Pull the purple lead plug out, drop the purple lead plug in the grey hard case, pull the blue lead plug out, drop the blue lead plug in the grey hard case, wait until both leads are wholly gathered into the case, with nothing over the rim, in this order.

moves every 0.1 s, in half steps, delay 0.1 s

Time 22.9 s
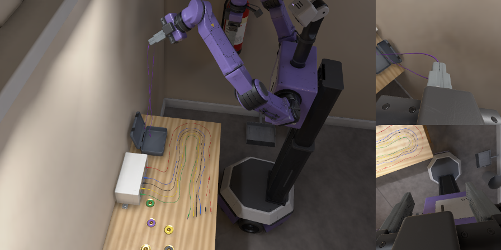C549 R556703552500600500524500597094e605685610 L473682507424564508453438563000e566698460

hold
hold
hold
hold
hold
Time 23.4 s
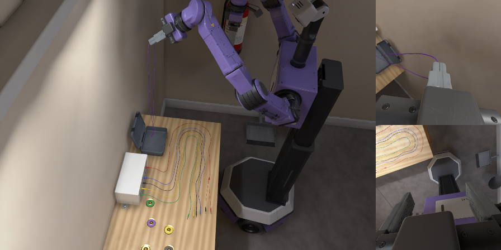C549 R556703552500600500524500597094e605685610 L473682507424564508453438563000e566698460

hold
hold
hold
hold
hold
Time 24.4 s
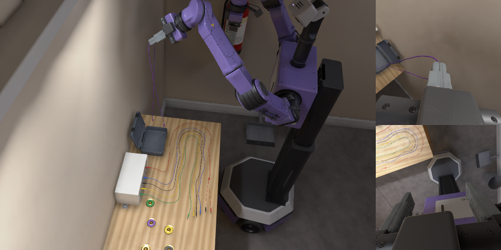C549 R556703552500600500524500597094e605685610 L473682507424564508453438563000e566698460

hold
hold
hold
hold
hold
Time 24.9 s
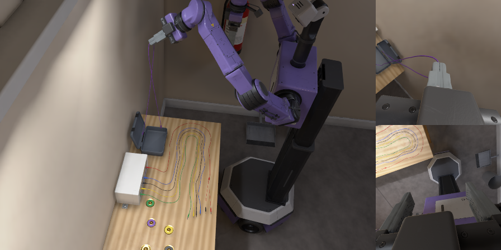C549 R556703552500600500524500597094e605685610 L473682507424564508453438563000e566698460

hold
hold
hold
hold
hold
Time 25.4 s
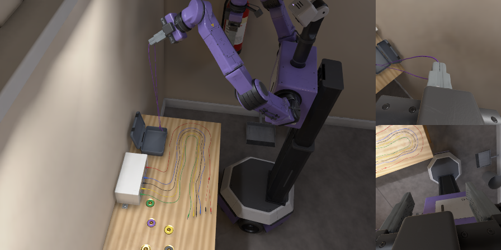C549 R556703552500600500524500597094e605685610 L473682507424564508453438563000e566698460

hold
hold
hold
hold
hold
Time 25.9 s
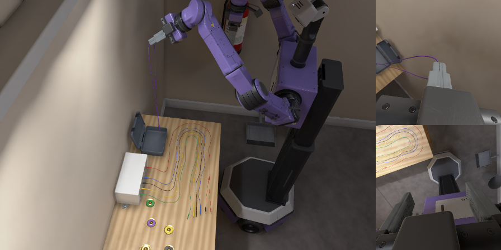C549 R556703552500600500524500597094e605685610 L473682507424564508453438563000e566698460

hold
hold
hold
hold
hold
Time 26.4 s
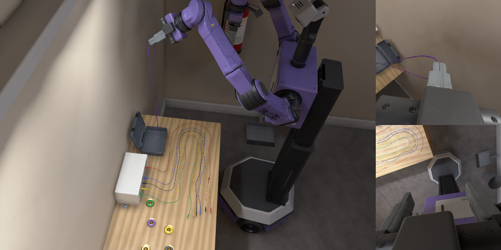C549 R556703552500600500524500597094e605685610 L473682507424564508453438563000e566698460

hold
hold
hold
hold
hold
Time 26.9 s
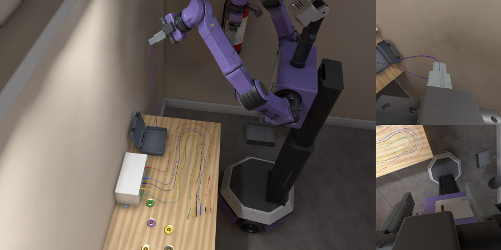C549 R556703552500600500524500597094e605685610 L473682507424564508453438563000e566698460

hold
hold
hold
hold
hold
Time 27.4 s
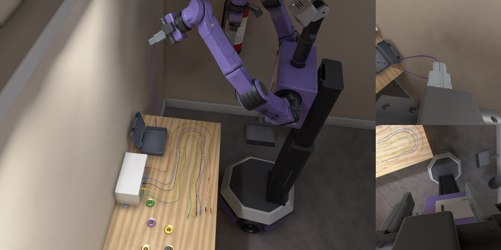C549 R556703552500600500524500597094e605685610 L473682507424564508453438563000e566698460

hold
hold
hold
hold
hold
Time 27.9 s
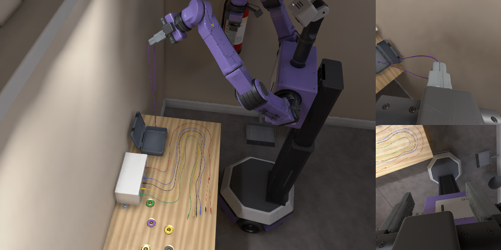C549 R556703552500600500524500597094e605685610 L473682507424564508453438563000e566698460

hold
hold
hold
hold
hold
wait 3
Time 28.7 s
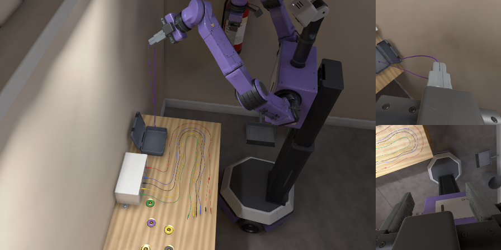C549 R556703552500600500524500597094e605685610 L473682507424564508453438563000e566698460

hold
hold
hold
hold
hold
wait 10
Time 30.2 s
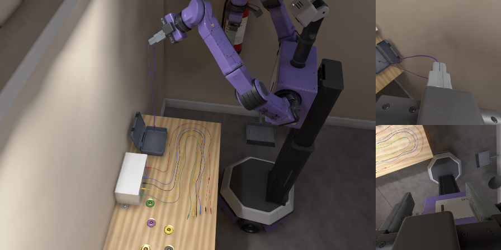C549 R556703552500600500524500597094e605685610 L473682507424564508453438563000e566698460

hold
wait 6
L505502497496504501500
L524520480473524501500
L549542460446548501500
L558560448423568499500e516546413
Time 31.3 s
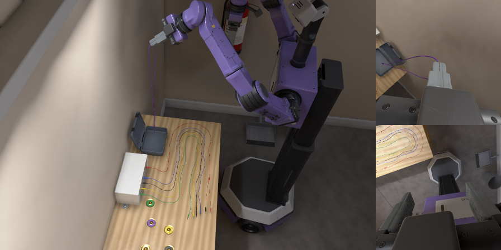C549 R556704553500600500524500597094e605685610 L475683506424565508458442570000e566699458

L550572448416576497500e511552424
L514588458415578493500e493554450
L475602472420576490500
L431610493431566487500
L403608512446554487500
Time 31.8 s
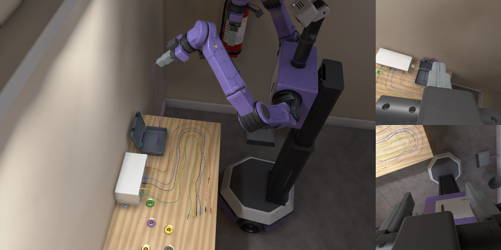C549 R556703552500600500524500597094e605685610 L480700496430571508506495600000e567709444

L392602538463538485500
L397596563477524487500e435518584
L424586595493506488500e439514593
L453574622507490490500e451508594
L482556645521472491500e465498596
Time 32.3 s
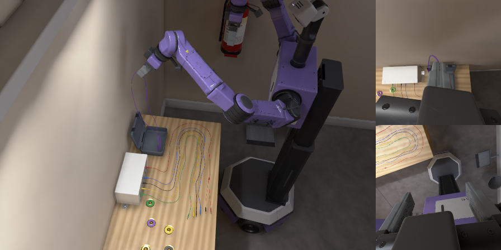C549 R556703552500600500524500597094e605685610 L460721507439579506528514595000e555714457

L501542652531458492500e474492599
L512538651542442491500e483490599
L516540637550430491500e489490592
L526552601557418489500e493494556
L539564561560410486500e501496513
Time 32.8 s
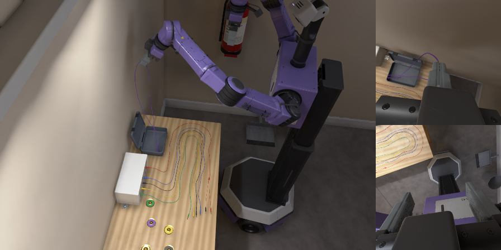C549 R556703552500600500524500597094e605685610 L461731537443582505492488599000e550712478

L569574521561408484500e509492461
L598582500557410483500e519486431
L624582489547424482500e528482416
L637578484534442482500e531484417
L642568475519466485500e536488415
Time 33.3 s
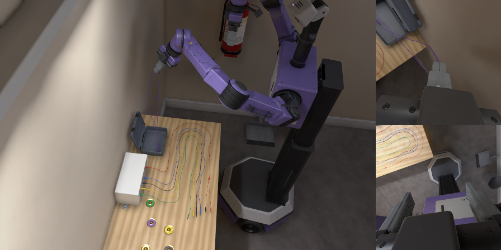C549 R556703552500600500524500597094e604685610 L478747541449586505436458564000e552710472

L638556460508484488500e541494412
L619542425e548506397
L595532392e559524379
L569526364499500496500e565546371
L552526351e571566372
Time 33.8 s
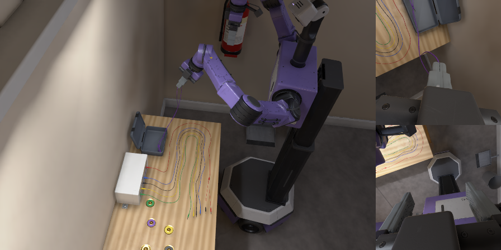C549 R556703552500600500524500597094e604685610 L503757528454588505427459554000e561710451

L539532347495506495500e575584380
L529540350491512495500e578598391
L518564360485526496500
L507584371478542496500
L490596379470558496500
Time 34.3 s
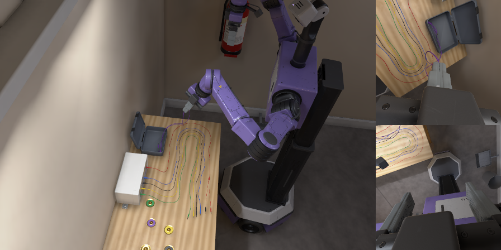C549 R556703552500600500524500597094e605685610 L509766497456590505431463562000e576728426

L471592382464572496500
L441566384463580500500
L415538389461586506500
L388514411460592510500
L370502437455600512500
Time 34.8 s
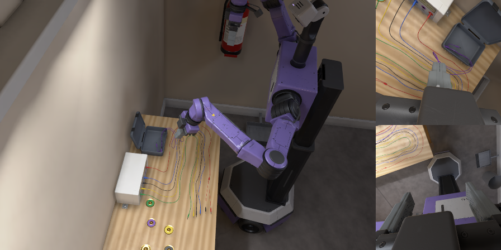C549 R556703552500600500524500597094e605685610 L499781474459591506475483595000e587743418

L365500471453604512500
L368500496453604512500
L378504522453602512500e412458563
L387508541451602513500e412470569
L404514554451604513500e419486569
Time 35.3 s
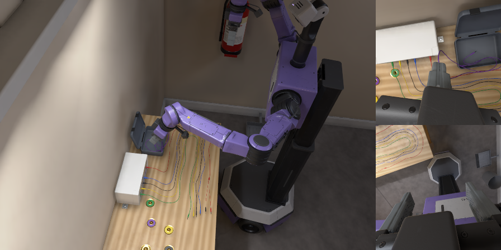C549 R556703552500600500524500597094e605685610 L473782470457590508547515587000e573734427

L421522559453606512500
L447536548454606514500
L470546531456604517500
L492542514455602519500
L503526513455602519500
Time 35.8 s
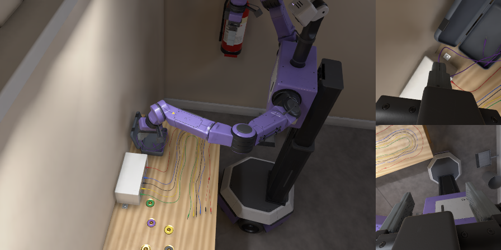C549 R556704552500600500524500597094e604685610 L460789479456589510588541522000e560733438

L517510534451602518500e507514490
L533504561448604516500e504508495
L554514582444604513500e503502497
L569530588443602509500e500502500
L576552584444602507500e498506501
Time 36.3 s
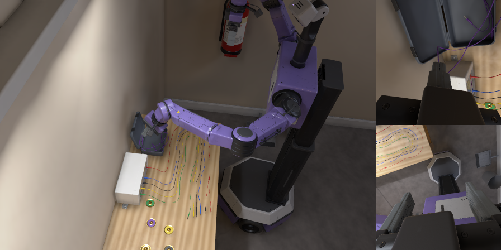C549 R556703552500600500524500597094e605685610 L466792489454588512569544443000e561735436

L572572576446602506500e490514507
L559592572449604502500e481518517
L543604570450604501500e465520536
L524610569454600500500e458528546
L511608565458592501500
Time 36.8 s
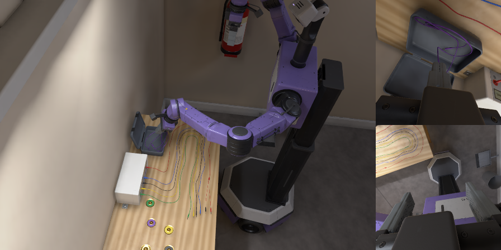C549 R556703552500600500524500597094e604685610 L479809504459591510505514401000e558738439

L502600561468578497500
L498584551472560494500
L496556536483536493500
hold
hold
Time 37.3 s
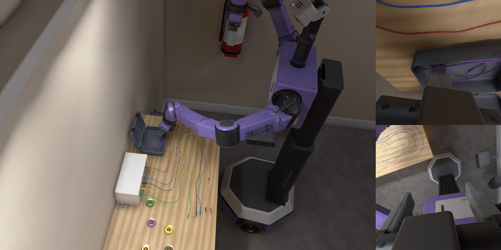C549 R556703552500600500524500597094e605685610 L479827515466594508459493409000e549743452

hold
hold
hold
hold
hold
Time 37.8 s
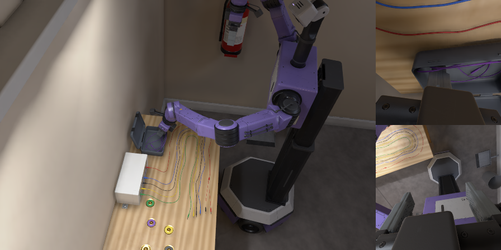C549 R556703552500600500524500597094e604685610 L479828516467594508459493409000e549744453

hold
L502500501500500500514
L502500501500500500512
hold
L500500500
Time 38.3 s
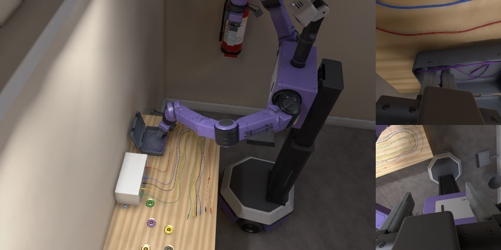C549 R556703552500600500524500597094e604685610 L479828516467594508459493409012e549744453

L500498500
L501476496503488503500
L505446491509472507500
L505426481516450509500e522472465
L507424467522432504500e525476461
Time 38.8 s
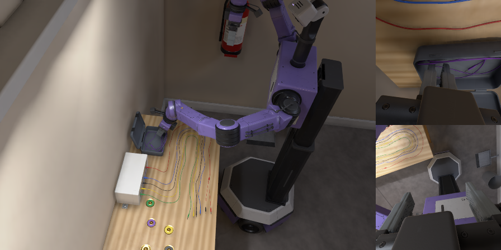C549 R556704552500600500524500597094e604685610 L479823515464593508467495406012e549742452

L503436451528416497500
L499450437534404491500
L497460429537396487500
L496466424537390486510
L497470422537390486500e528490468
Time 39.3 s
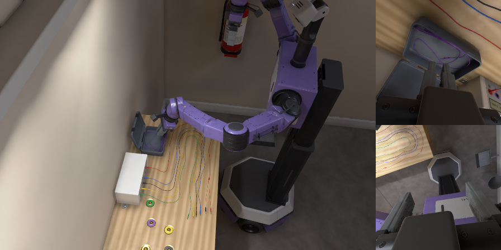C549 R556703552500600500524500597094e605685610 L480811504463593505530517406012e555737443

L497476420539390488500e528500466
L498484418538390490500e531504465
L497490416538388492500e530504467
L497496416535388493500e529502471
L497500416535388493500e528502473
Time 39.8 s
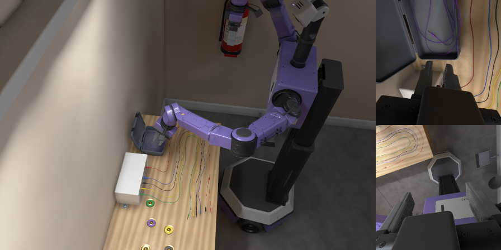C549 R556703552500600500524500597094e605685610 L479806487468595503588531465022e561736436

L497500416535388493500e528508473
L497502414535388493500
L498504412535388495500
L496506412533388495500
L496506412533388495500
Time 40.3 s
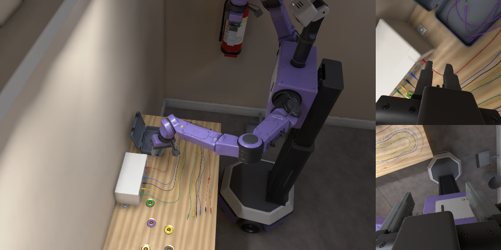C549 R556703552500600500524500597094e604685610 L478807468470595503584525547022e567738430

L496508412533388493500
L498510412533388493500
L498510412531388494500
L499508431524412494500
hold
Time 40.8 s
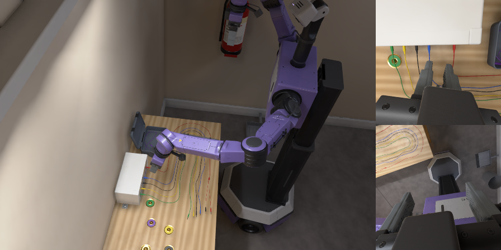C549 R556703552500600500524500597094e604685610 L477809450473596502522504597022e571738427

hold
L498498499500496500500
L499498502
hold
hold
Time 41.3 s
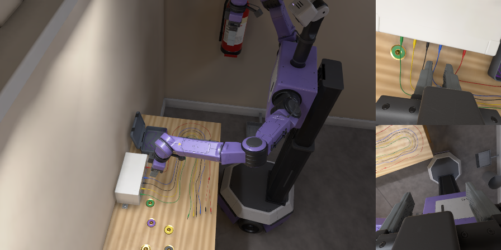C549 R556703552500600500524500597094e604685610 L476809447474596502507500600022e571738427

L485534500500502500495e478514512
L470564502
L465582505501502498500
L470574504
L483548501500502500500
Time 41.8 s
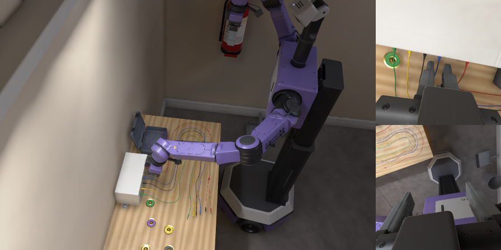C549 R556703552500600500524500597094e605685610 L472819447475597503508500600017e566740431

L494524500
hold
L500500500498500501483
L500500500
L499500502500500500500
